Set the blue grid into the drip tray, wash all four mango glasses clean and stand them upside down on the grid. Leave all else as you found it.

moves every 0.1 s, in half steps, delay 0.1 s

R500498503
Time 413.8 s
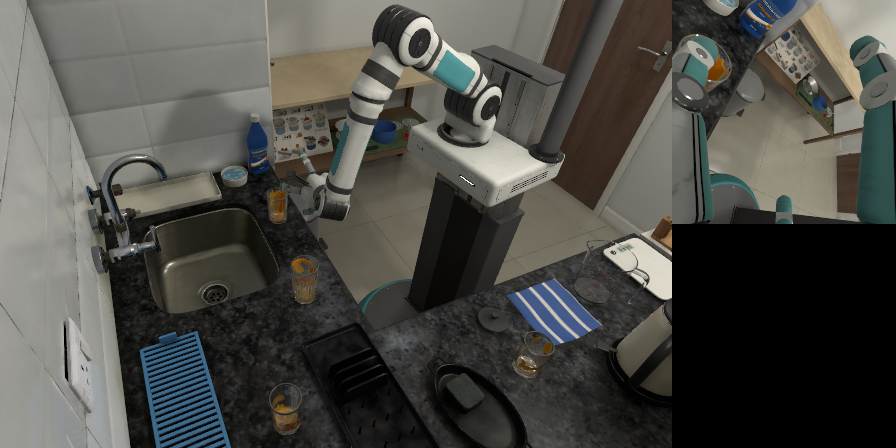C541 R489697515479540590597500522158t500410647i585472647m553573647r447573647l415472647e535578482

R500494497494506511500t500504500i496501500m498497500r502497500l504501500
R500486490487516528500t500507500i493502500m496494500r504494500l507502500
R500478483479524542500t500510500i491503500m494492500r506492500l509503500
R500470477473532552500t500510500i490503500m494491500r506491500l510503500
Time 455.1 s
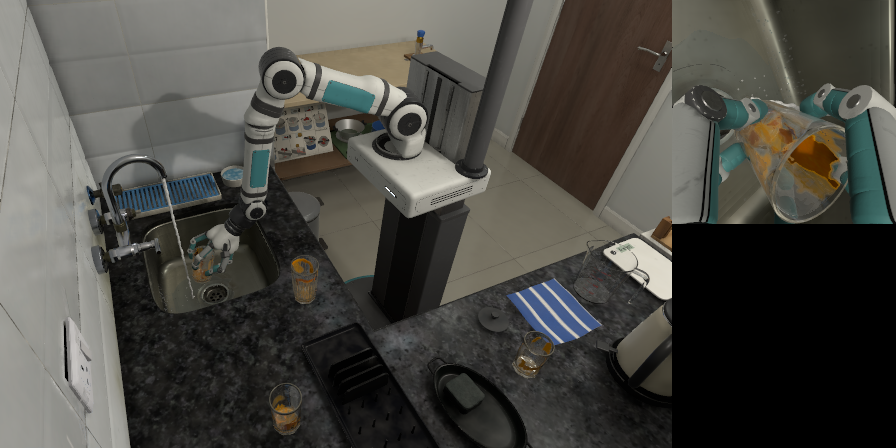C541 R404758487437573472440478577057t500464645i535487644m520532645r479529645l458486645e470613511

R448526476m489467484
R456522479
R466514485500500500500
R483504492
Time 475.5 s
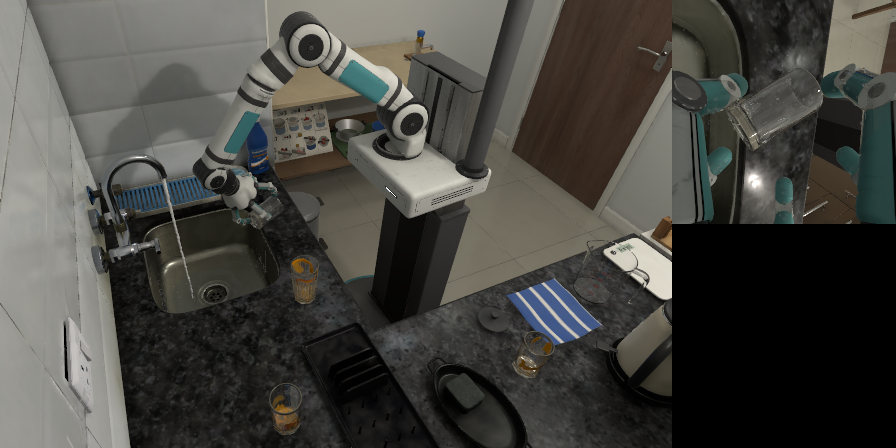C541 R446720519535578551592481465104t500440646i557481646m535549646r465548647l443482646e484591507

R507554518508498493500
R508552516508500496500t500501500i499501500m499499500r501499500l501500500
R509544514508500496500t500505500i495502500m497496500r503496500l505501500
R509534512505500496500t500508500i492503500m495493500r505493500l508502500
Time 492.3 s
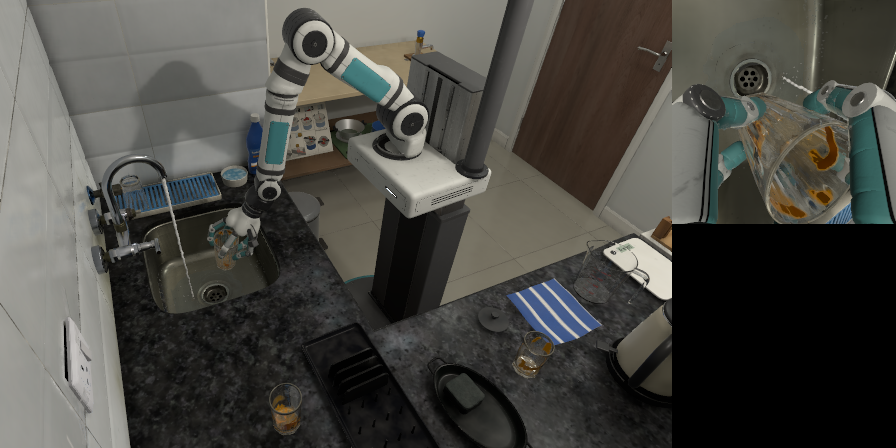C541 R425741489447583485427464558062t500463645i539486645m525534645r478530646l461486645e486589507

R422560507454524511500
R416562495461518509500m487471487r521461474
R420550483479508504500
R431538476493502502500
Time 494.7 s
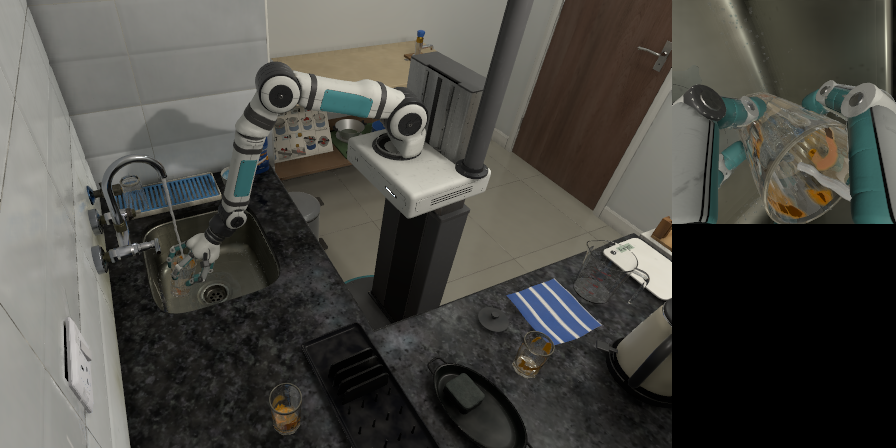C541 R392761481438573471439478577062t500462646i538486645m524534645r478531647l462486645e467621509

hold
hold
hold
hold
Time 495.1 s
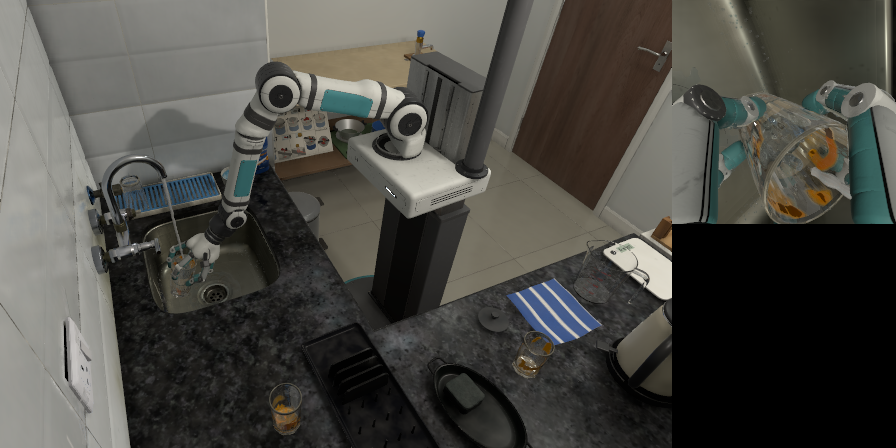C541 R392761481438573471439478577062t500462646i538486645m524534645r478531647l462486645e467621509

hold
hold
Rt500529486i465514482m480469483
hold
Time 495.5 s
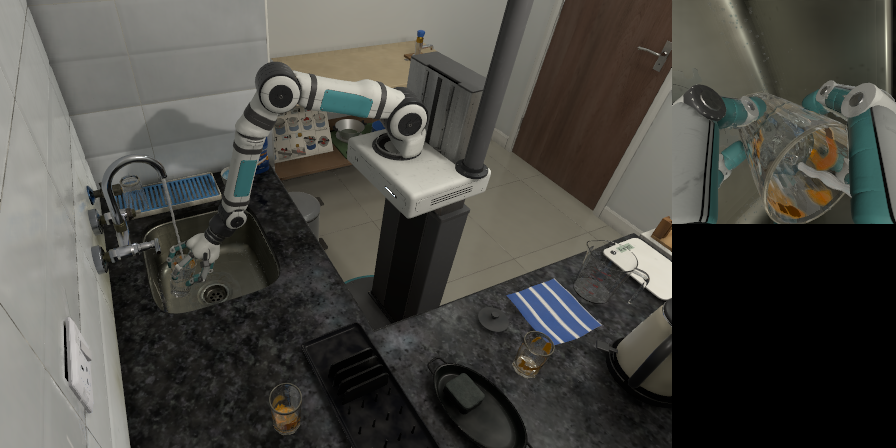C541 R392761481438573471439478577062t500462646i538486645m524534645r478531647l462486645e467621509

hold
hold
hold
hold
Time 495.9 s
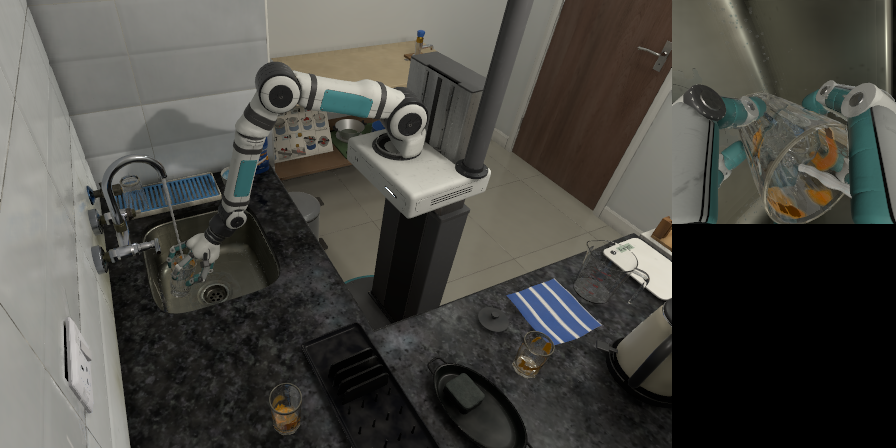C541 R392761481438573471439478577062t500462646i538486645m524534645r478531647l462486645e467621509

Rr527462472
hold
hold
Rl534514482
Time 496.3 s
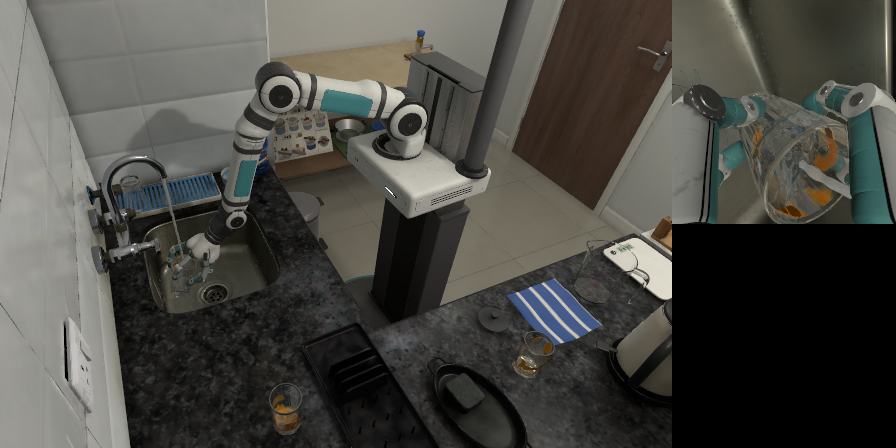C541 R392761481438573471439478577062t500462646i538486645m524534645r478531647l462486645e467621509

hold
hold
hold
hold
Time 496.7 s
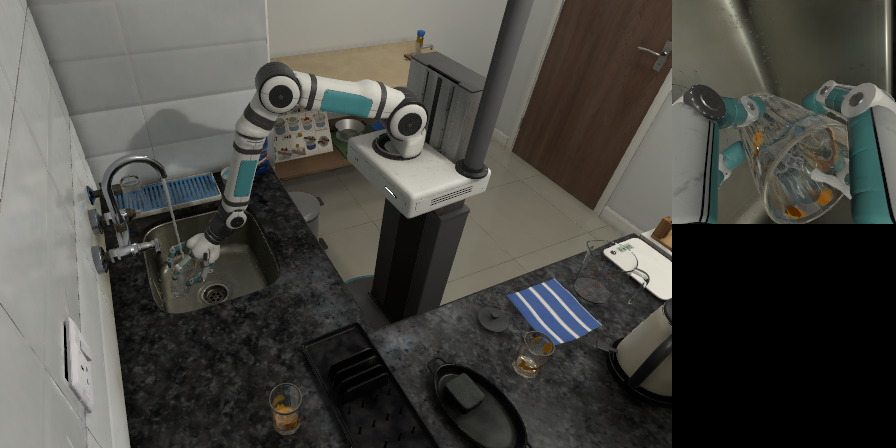C541 R392761481438573471439478577062t500462646i538486645m524534645r478531647l462486645e467621509

hold
hold
hold
hold
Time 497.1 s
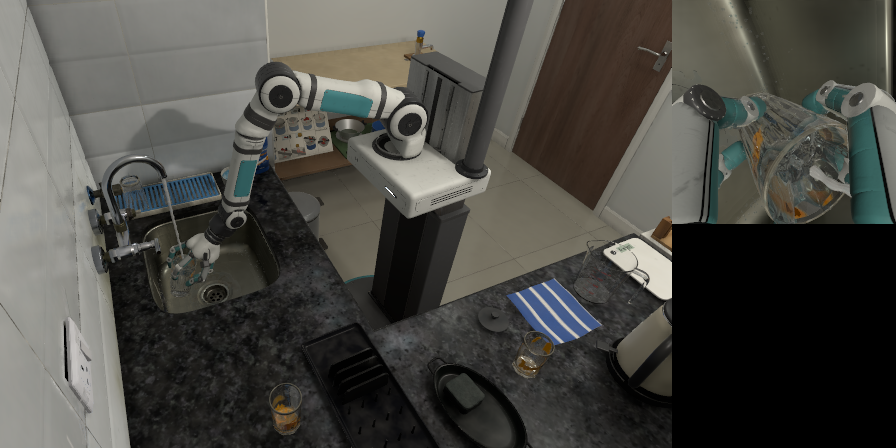C541 R392761481438573471439478577062t500462646i538486645m524534645r478531647l462486645e467621509

hold
hold
hold
hold
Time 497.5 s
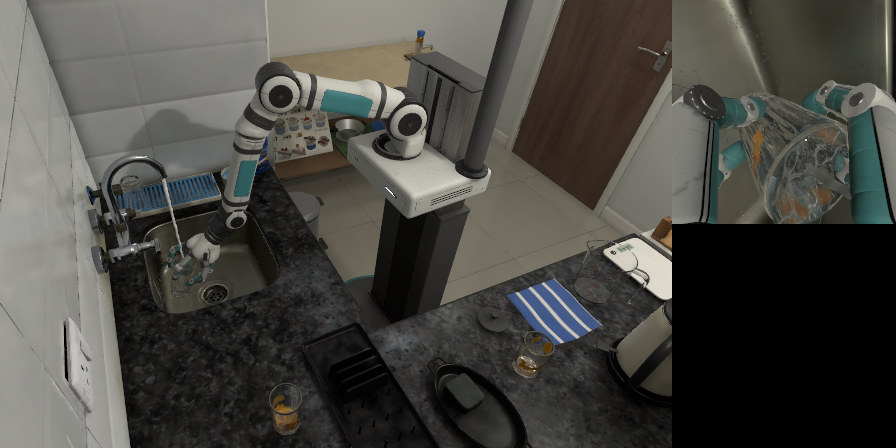C541 R392761481438573471439478577062t500462646i538486645m524534645r478531647l462486645e467621509

hold
hold
hold
Ri464514482m478469483r527462473l535513482
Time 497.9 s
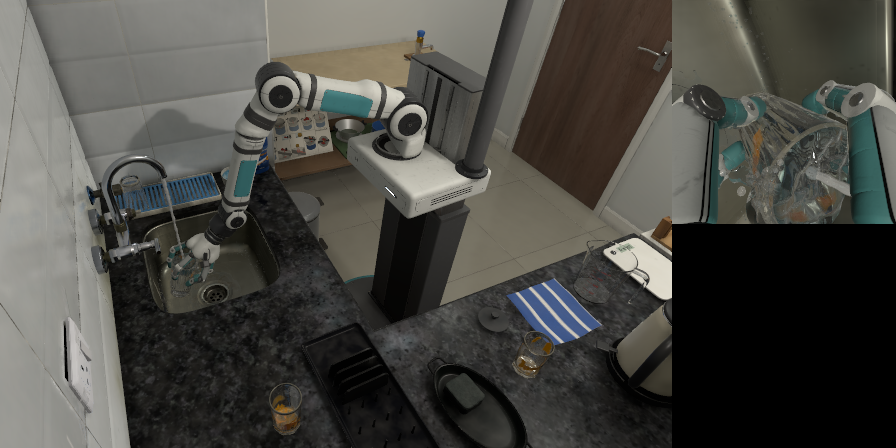C541 R392761481438573471439478577062t500462646i538486645m524534645r478531647l462486645e467621509

hold
hold
hold
hold
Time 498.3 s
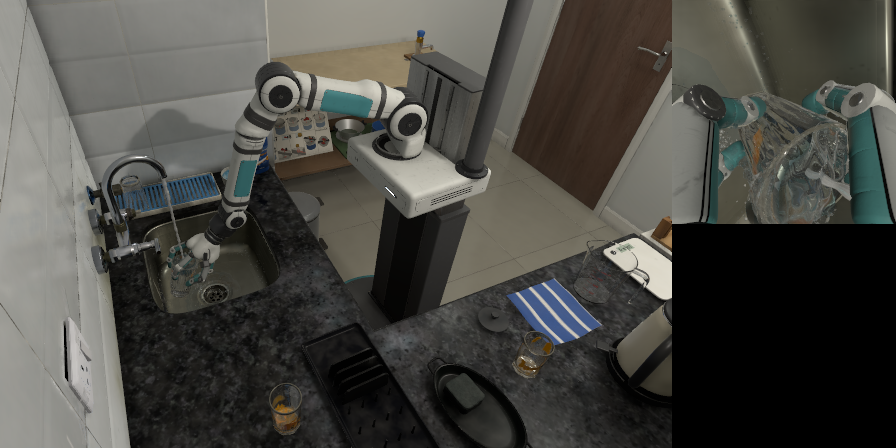C541 R392761481438573471439478577062t500462646i538486645m524534645r478531647l462486645e467621509

hold
hold
hold
hold
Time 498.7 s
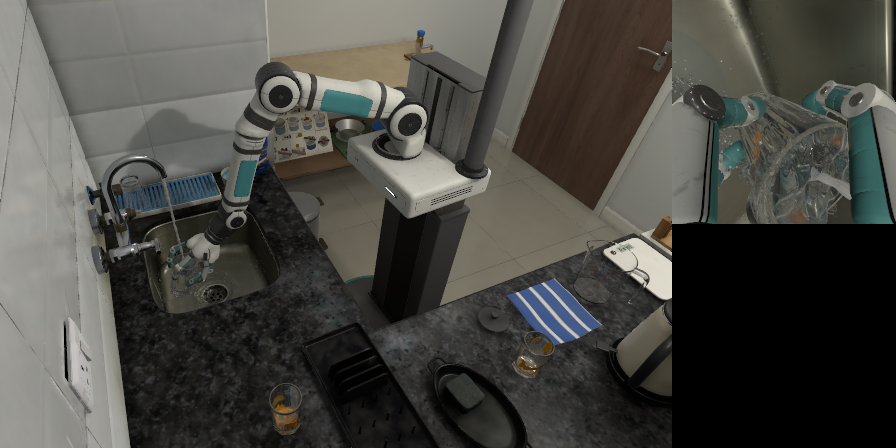C541 R392761481438573471439478577062t500462646i538486645m524534645r478531647l462486645e467621509

hold
hold
hold
hold
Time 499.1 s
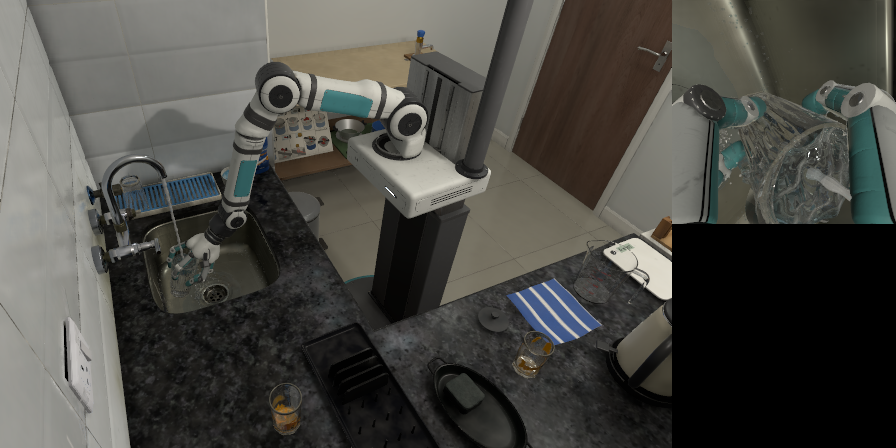C541 R392761481438573471439478577062t500462646i538486645m524534645r478531647l462486645e467621509

hold
hold
hold
hold
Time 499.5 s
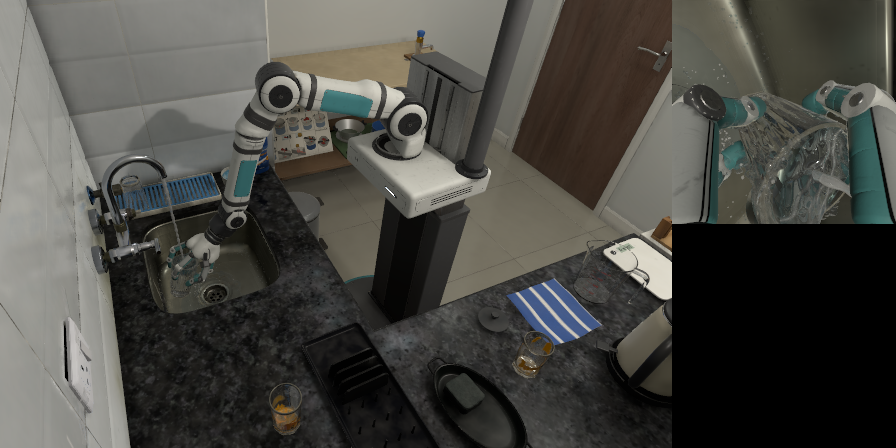C541 R392761481438573471439478577062t500462646i538486645m524534645r478531647l462486645e467621509

hold
hold
hold
hold
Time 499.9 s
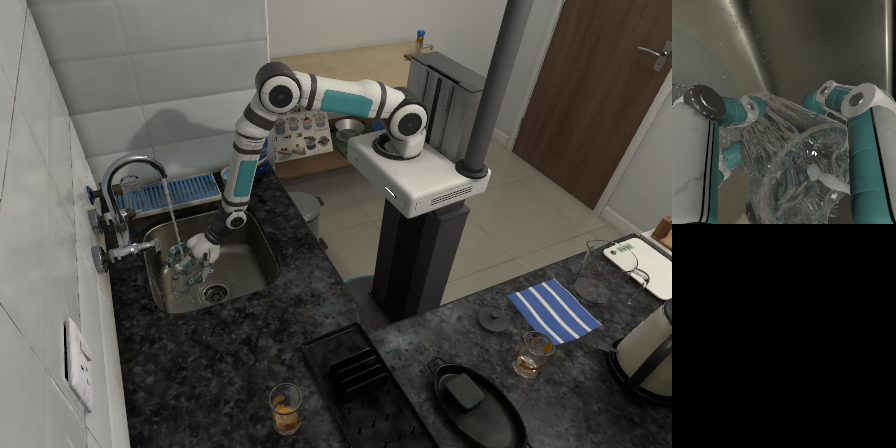C541 R392761481438573471439478577062t500462646i538486645m524534645r478531647l462486645e467621509

hold
hold
hold
hold
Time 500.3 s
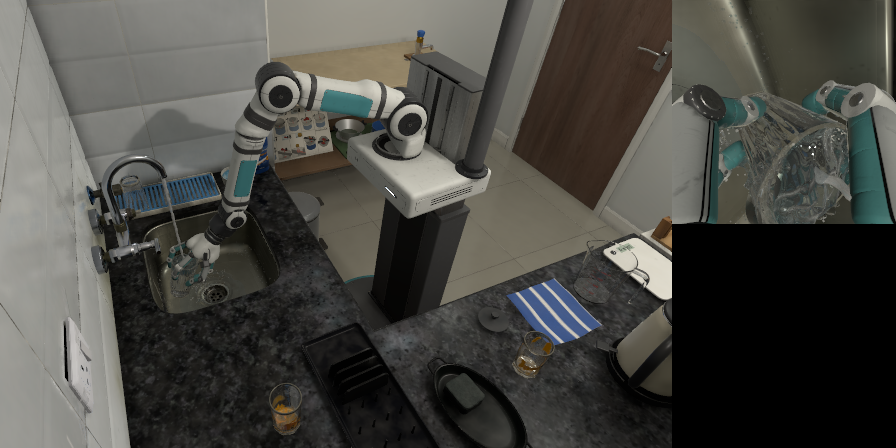C541 R392761481438573471439478577062t500462646i538486645m524534645r478531647l462486645e467621509

hold
hold
hold
hold
